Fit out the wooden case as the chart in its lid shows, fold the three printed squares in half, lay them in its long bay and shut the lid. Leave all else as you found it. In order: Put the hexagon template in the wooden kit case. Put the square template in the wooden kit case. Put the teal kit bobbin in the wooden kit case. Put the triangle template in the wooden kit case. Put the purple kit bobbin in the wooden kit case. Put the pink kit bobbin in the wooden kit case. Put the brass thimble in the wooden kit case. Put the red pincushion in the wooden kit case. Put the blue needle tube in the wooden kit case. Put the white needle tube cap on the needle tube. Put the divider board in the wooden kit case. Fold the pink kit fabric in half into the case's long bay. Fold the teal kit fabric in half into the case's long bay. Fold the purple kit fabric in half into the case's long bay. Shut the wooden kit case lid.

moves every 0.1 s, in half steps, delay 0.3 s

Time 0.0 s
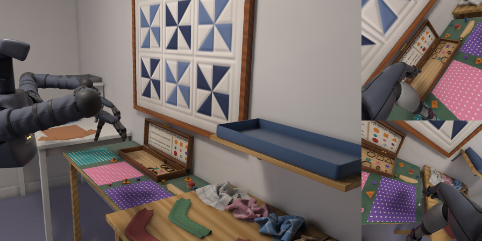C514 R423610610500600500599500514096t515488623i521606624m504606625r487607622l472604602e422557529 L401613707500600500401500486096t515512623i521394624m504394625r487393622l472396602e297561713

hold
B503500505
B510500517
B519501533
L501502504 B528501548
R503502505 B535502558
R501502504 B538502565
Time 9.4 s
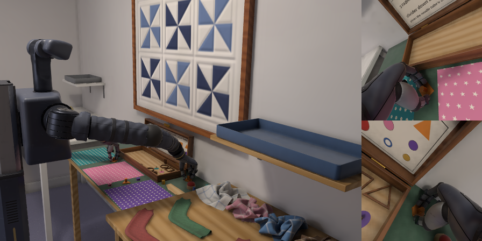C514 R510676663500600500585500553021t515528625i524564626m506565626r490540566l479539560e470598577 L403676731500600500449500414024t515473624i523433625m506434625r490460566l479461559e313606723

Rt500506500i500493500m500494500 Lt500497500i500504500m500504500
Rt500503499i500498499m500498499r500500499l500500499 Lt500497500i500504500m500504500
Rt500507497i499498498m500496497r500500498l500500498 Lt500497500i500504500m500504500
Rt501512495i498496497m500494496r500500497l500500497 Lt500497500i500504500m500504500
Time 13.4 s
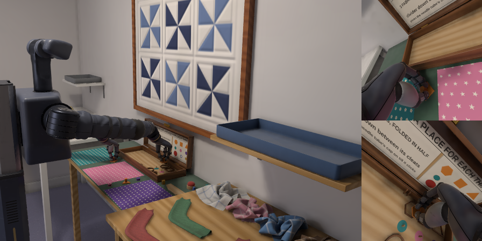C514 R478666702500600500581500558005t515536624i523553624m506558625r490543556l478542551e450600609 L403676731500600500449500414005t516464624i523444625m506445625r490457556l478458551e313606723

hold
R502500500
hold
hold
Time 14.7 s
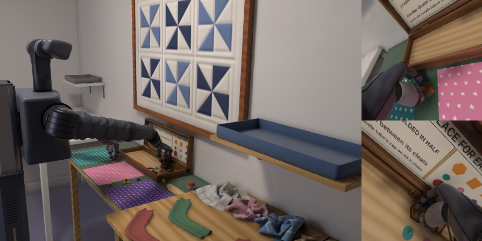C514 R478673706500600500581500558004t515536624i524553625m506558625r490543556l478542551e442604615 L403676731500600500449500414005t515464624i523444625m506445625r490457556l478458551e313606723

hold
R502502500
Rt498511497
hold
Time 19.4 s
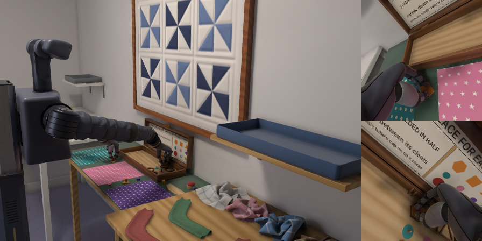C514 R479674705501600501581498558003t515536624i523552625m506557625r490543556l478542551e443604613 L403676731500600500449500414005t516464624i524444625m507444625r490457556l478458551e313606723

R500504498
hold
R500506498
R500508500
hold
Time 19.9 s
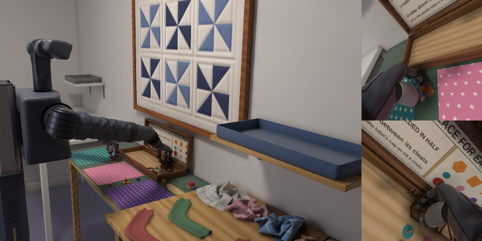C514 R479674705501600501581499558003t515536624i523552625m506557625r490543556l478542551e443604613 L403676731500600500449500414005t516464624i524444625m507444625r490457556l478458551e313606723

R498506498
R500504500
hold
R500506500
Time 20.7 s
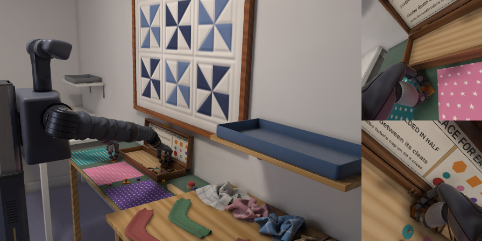C514 R479674705501600501581499558003t515536624i523552625m506557625r490543556l478542551e443604614 L403676731500600500449500414005t516464624i524444625m507444625r490457556l478458551e313606723

R496506497503502496500
R498506500
R500504500
R500506500
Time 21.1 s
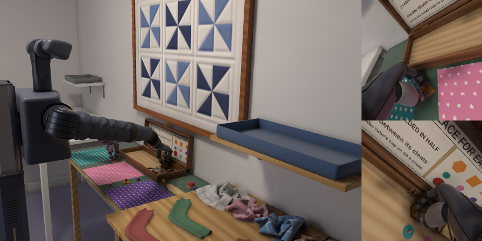C514 R479674705502600501582498558003t515536624i523552625m506557625r490543556l478542551e443604613 L403676731500600500449500414005t516464624i524444625m506444625r490457556l478458551e313606723

hold
R500508500
hold
R498506500500500500500t498510497m500494498 Lt501490497i498505498m500506497
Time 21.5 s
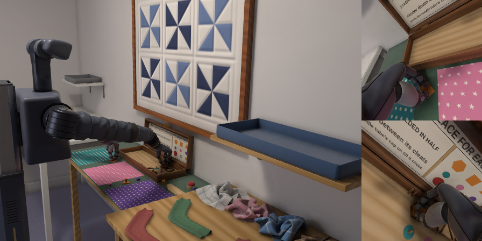C514 R478674705504600502582496557004t515536624i523552625m506557625r490543556l478542551e444604613 L403676731500600500449500414004t516464624i525444625m506445625r490457556l478458551e313606723

R498506498500502498500
R498506500500502498500
R500504500500500498500
R498504498
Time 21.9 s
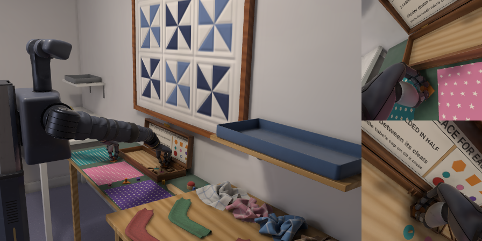C514 R478674705505600503582495557004t515536624i523552625m506558625r490543556l478542551e444604613 L403676731500600500449500414004t516464624i524444625m506445625r490457556l478458551e313606723

Rm500492496
R500500500
R498500502
hold
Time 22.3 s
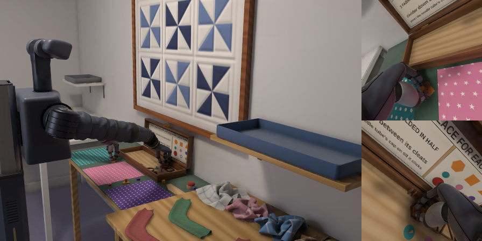C514 R478674705506600503582493557004t515537624i523552625m506559626r490543556l478542551e444604612 L403676731500600500449500414005t517464624i524444625m507445625r490457556l478458551e313606723

R500498502t498506498i500499499m499494497
R502498502
R502500500
R502504500
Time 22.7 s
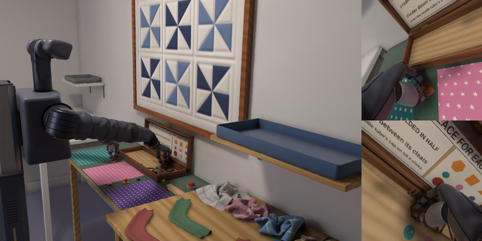C514 R478674705506600503582493556004t515537624i523552625m507558626r490543556l478542551e444604612 L403676731500600500449500414005t517464624i524444625m507445625r490457556l478458551e313606723

R502506500
R502508498
Rt499509497i500499500 Lt499490497m499505498
R504504499t499510497i499498500m500494498
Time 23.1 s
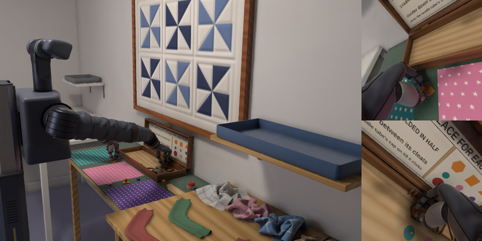C514 R478674705506600503582493556004t514536624i523552624m506558625r490543556l478542551e444604613 L403676731500600500449500414005t517464624i524444625m507445625r490457556l478458551e313606723

R505502495m500493497
hold
R503500494i500498499
R503500494
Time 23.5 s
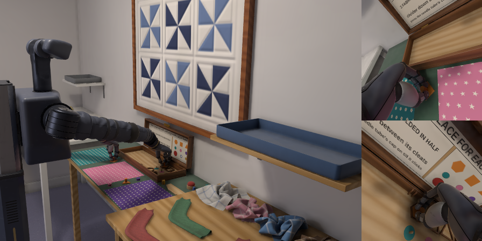C514 R478674705506600503582493557004t515536624i523552624m506558625r490543556l478542551e444604613 L403676731500600500449500414005t516464624i524444625m506445625r490457556l478458551e313606723

hold
R499500494
R501500496
R500502500
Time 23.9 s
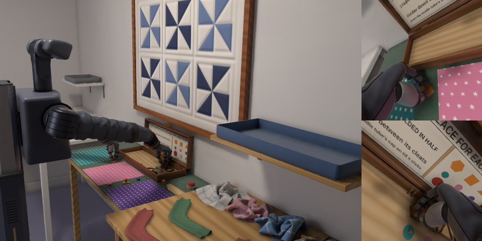C514 R479674705506600503582493557004t515537624i523552625m506558625r490543556l478542551e445604612 L403676731500600500449500414005t516464624i524444625m506445625r490457556l478458551e313606723

R500504500
R500506498
R500506498
hold
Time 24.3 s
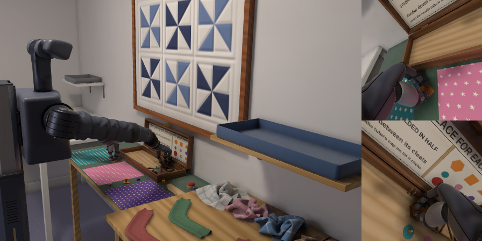C514 R479674704506600503582493557004t515537624i524552625m506559626r490543556l478542551e445604612 L403676731500600500449500414005t516464624i524444625m506445625r490457556l478458551e313606723

R498506498
R496504499
R496502499
hold
R496500501
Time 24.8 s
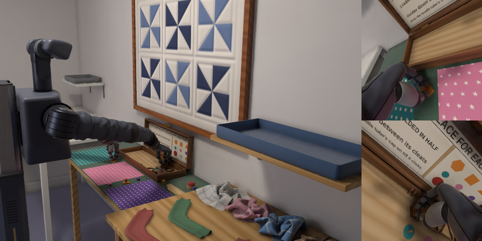C514 R478674704506600503582493557004t515537624i524552625m506559626r490543556l478542551e445604612 L403676731500600500449500414005t516464624i524444625m506445625r490457556l478458551e313606723

hold
R498502502
R498504502
hold
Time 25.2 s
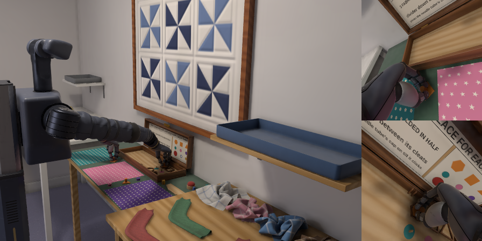C514 R478674705506600503582493556004t515537624i524552625m506559626r490543556l478542551e444604612 L403676731500600500449500414005t516464624i524444625m506445625r490457556l478458551e313606723

R498506502
hold
R497504504
R497502504t500508498i499497499
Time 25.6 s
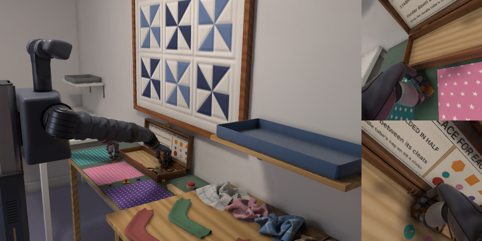C514 R478674705506600503582493556004t515537624i524552624m506559626r490543556l478542551e444604612 L403676731500600500449500414005t516464624i524444625m506445625r490457556l478458551e313606723

R497502504
R499500504
R501500504
hold
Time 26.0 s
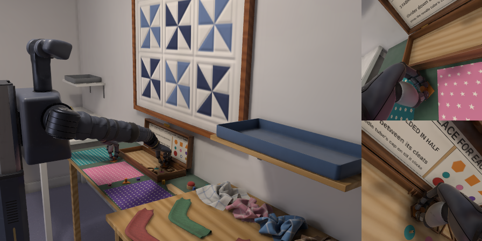C514 R478674705506600503582493556003t514537624i523551624m506559626r490543556l478542551e444604613 L403676731500600500449500414005t516464624i524444625m506445625r490457556l478458551e313606723

R500498502t501510496
R500500500
R500502500
R500504500t500509497i500499499
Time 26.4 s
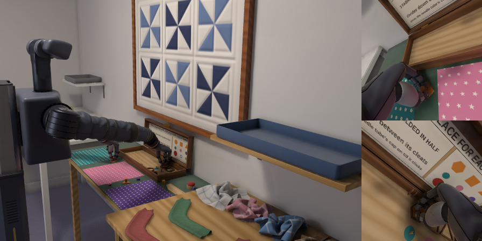C514 R478674705506600503582493556003t514536625i523551624m506558625r490543556l478542551e443604613 L403676731500600500449500414005t516464624i524444625m506445625r490457556l478458551e313606723

Rt500510497
R500506500
R502506498
hold
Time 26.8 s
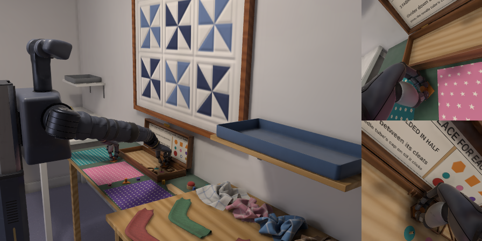C514 R478674705506600503582493556003t515536624i523551624m506558625r490543556l478542551e443604613 L403676731500600500449500414005t516464624i524444625m506445625r490457556l478458551e313606723

R502506500
hold
R500506500
hold
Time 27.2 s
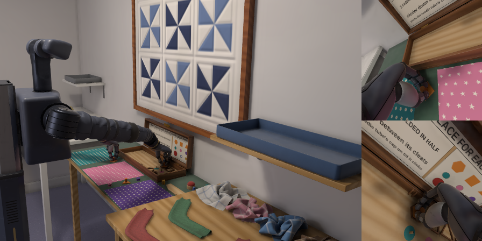C514 R478674705506600503582493557003t515536624i523551624m506558625r490543556l478542551e443604613 L403676731500600500449500414005t516464624i524444625m506445625r490457556l478458551e313606723

hold
R502504498
R505502495
hold
R505500497
R505498495
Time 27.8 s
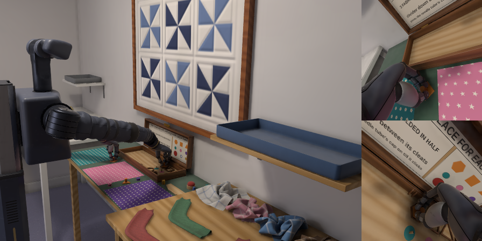C514 R478674705506600503582493557003t515536624i523551624m506558625r490543556l478542551e443604613 L403676731500600500449500414005t516464624i524444625m506445625r490457556l478458551e313606723

R505500495
R503504496
R503506496
R505506497
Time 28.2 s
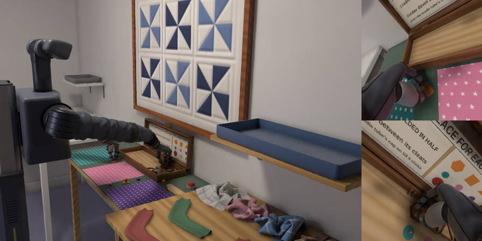C514 R479674705506600503582493557003t516536624i523551624m506558625r490543556l478542551e445604612 L403676731500600500449500414005t516464624i524444625m506445625r490457556l478458551e313606723

R504506499
hold
R502508498
hold
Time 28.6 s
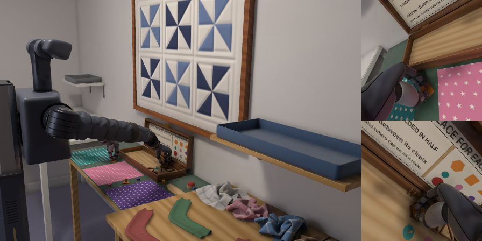C514 R479674704506600503582493557003t516537624i524551624m506558625r490543556l478542551e445604612 L403676731500600500449500414005t516464624i524444625m506445625r490457556l478458551e313606723

hold
R502506498
R500506498t498509497
hold
R503504496
R501504494
R499502496
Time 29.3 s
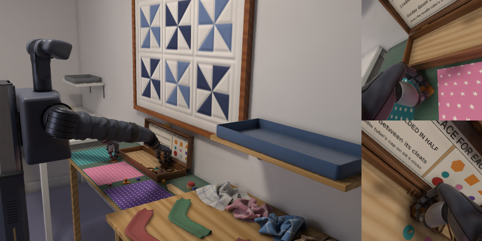C514 R479674705506600503582493557003t516537624i524551624m506558625r490543556l478542551e444604612 L403676731500600500449500414005t516464624i524444625m506445625r490457556l478458551e313606723

R499500496
R501500496
R502504498
hold
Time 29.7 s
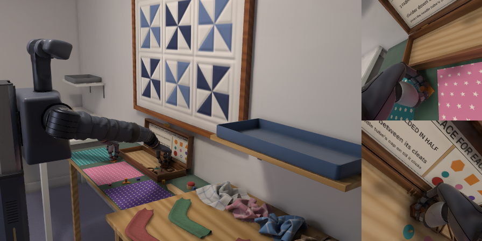C514 R478674704506600503582493557003t516537624i524552624m506559625r490543556l478542551e445604612 L403676731500600500449500414005t516464624i524444625m506445625r490457556l478458551e313606723

R500506498
hold
R500506498
R498506498
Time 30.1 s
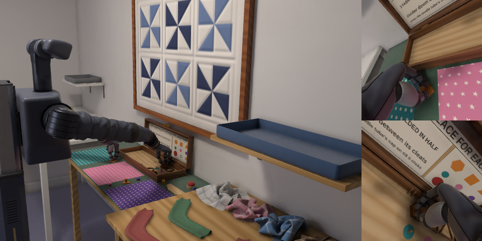C514 R479674704506600503582493557003t515537624i524552624m506559625r490543556l478542551e445604612 L403676731500600500449500414005t516464624i524444625m506445625r490457556l478458551e313606723

R496504497
R496504499
R496502499
R494500501
R498502502
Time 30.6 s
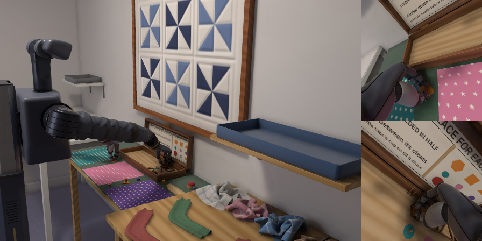C514 R478674704506600503582493556003t515537624i524552624m506559625r490543556l478542551e445604612 L403676731500600500449500414005t516464624i524444625m506445625r490457556l478458551e313606723

hold
R498504500
R498506500
hold
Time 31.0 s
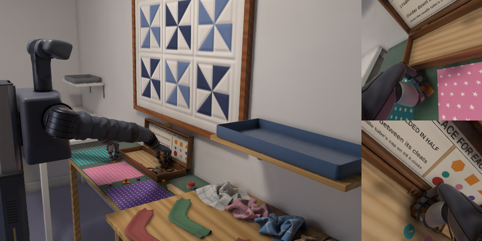C514 R478674704506600503582493556003t515537624i524552624m506559625r490543556l478542551e444604612 L403676731500600500449500414005t516464624i524444625m506445625r490457556l478458551e313606723

R498506502
R497504506 Lt499490496i499506498
R499502504
hold
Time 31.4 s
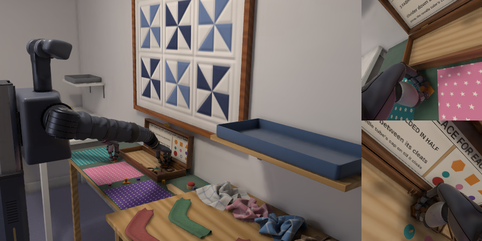C514 R478674705506600503582493556003t515537624i524552624m506559625r490543556l478542551e444604612 L403676731500600500449500414005t516464624i524444625m506445625r490457556l478458551e313606723

R500500502
R502500502
R502498500
R500498498
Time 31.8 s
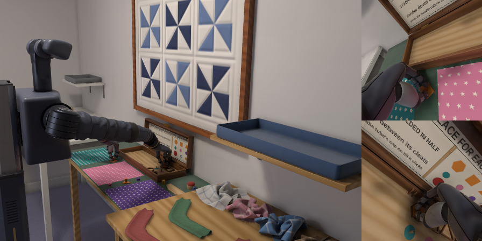C514 R478674705506600503582493556003t515537624i524551624m506559625r490543556l478542551e444604613 L403676731500600500449500414004t515464624i524444625m506445625r490457556l478458551e313606723

R500500500
R500502502t500505499i500500501
R500504502m500494498
R500506500
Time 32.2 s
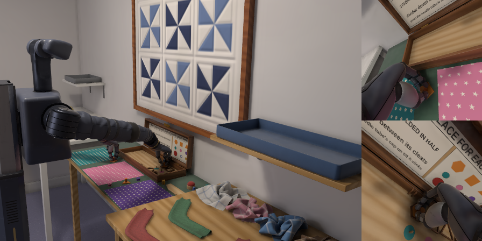C514 R478674705506600503582493556003t515536624i523551624m506558625r490543556l478542551e444604613 L403676731500600500449500414004t515464624i524444625m506445625r490457556l478458551e313606723

Rt500507498i499499499m499494497
R500508498t500508497m499493496
R500506498t500509497i499498499m499492496
R501504496
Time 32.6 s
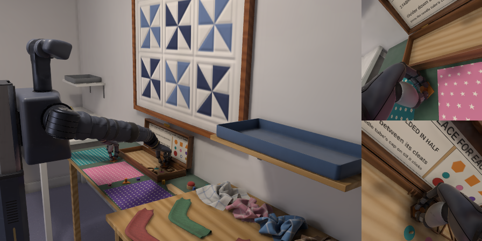C514 R478674705506600503582493556004t515536624i524551625m506558626r490543556l478542551e443604613 L403676731500600500449500414004t515464624i524444625m506445625r490457556l478458551e313606723

R501502496 Lt501490497
R503500496
hold
R500502498
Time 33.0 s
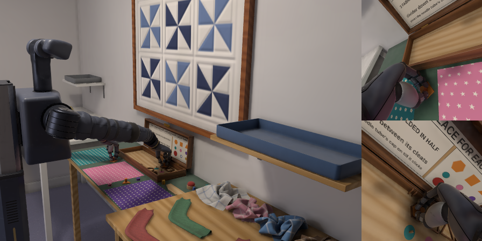C514 R478674705506600503582493557003t515537624i523552624m505558625r490543556l478542551e444604612 L403676731500600500449500414004t515464624i524444625m506445625r490457556l478458551e313606723

R500504498
Rt499507498m501493497
R500506498t499508498i499497499m501492497
R502506498
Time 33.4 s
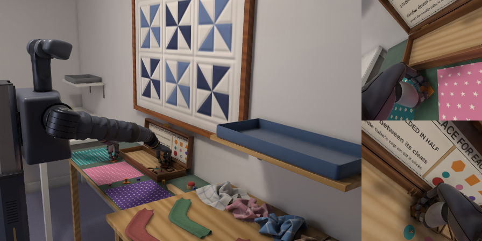C514 R478674705506600503582493557003t515537624i523552624m505558625r490543556l478542551e444604612 L403676731500600500449500414004t515464624i524444625m506445625r490457556l478458551e313606723

R500504498m499493497
R498502498t498508497
R500502498
R500500498m500491496
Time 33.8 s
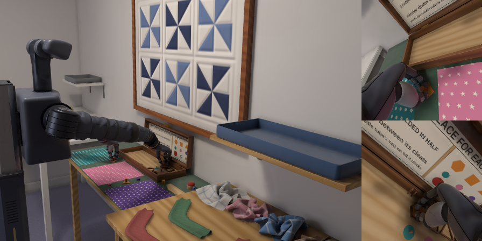C514 R479674705506600503582493557004t516537624i523552625m507558626r490543556l478542551e444604612 L403676731500600500449500414005t515464624i524444625m506445625r490457556l478458551e313606723

hold
R502502498
R502504498
R500504498
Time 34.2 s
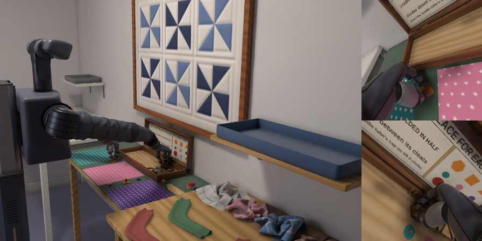C514 R478674705506600503582493557003t515537624i523552625m505558626r490543556l478542551e444604612 L403676731500600500449500414004t515464624i524445625m506445625r490457556l478458551e313606723

hold
hold
R500500500t499504499i500499499m500496498
Rt500499500i500499500m500499500
Rt500498500i500502500m500502500
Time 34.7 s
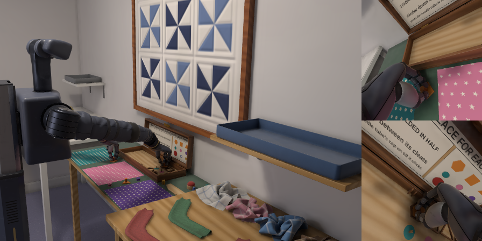C514 R478674705506600503582493557003t515536624i523551625m506558625r490543556l478542551e444604612 L403676731500600500449500414005t515464624i524445625m506445625r490457556l478458551e313606723

Rt500497500i500503500m500503500
Rt500496500i500504500m500504500
Rt500494500i501510500m500507500r500499502l500499501
Rt500493500i500511500r500497503l500499503 Lt502490497m500506497
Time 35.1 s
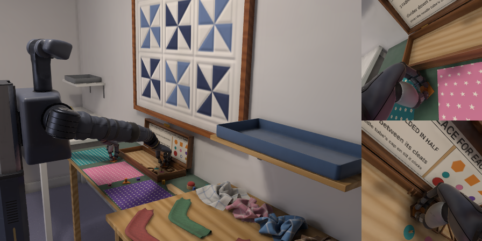C514 R478674705506600503582493556006t515535624i523552625m506559626r490543556l478542551e444604612 L403676731500600500449500414004t515464624i524444625m506445625r490457556l478458551e313606723

Rt500491501i500508501m501509501r500498506
Rt500491501i500505501r500499504l501498506
R504502501t500496501i500501501m501509502l501500503
R504498501t500500501i500501500m501511502r500500502l500501503
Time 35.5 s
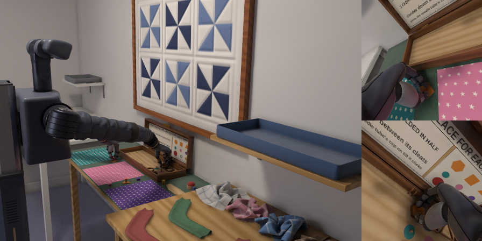C514 R478674705506600503582493556015t515532623i523563624m506560624r490541558l478540553e444604612 L403676731500600500449500414004t516464624i524444625m506445625r490457556l478458551e313606723

R502494500t500502500m501511502r500500502l500500502
R502486500m501510502r500500502l501499503e505502495
R502476500t500501500m501509502r500500502e510500492
R502472498500500502500r500500502
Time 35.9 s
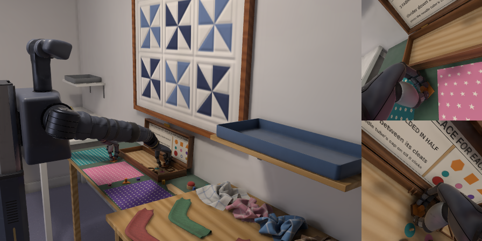C514 R478674704506600503582493556025t515526625i523566625m506565625r490540563l478540557e444604612 L403676731500600500449500414004t516464624i524444625m506446625r490457556l478458551e313606723

R498472498499500506500m500499500r500500502
R496476499497500506500m499494499
R498484500m499493499
R500490500500500502500
